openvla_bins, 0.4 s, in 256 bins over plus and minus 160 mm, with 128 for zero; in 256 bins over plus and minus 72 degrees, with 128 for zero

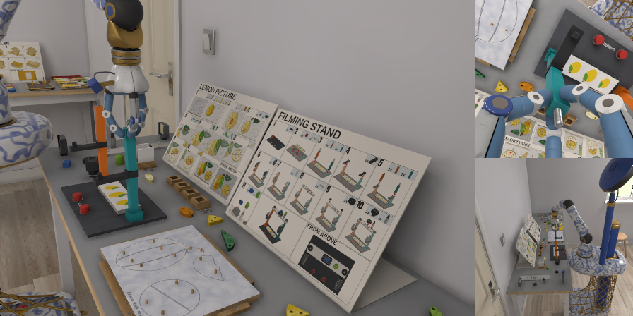R -240 -59 880, -6 93 36, -53 -33 78, 13, tips 0 -11 145, 14 7 146, -15 8 146. Base. Camera 476, 4 -94 -33

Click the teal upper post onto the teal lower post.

128 132 130 128 128 128 0 128 128 128 130 124 128 126 126 128 128 128 128
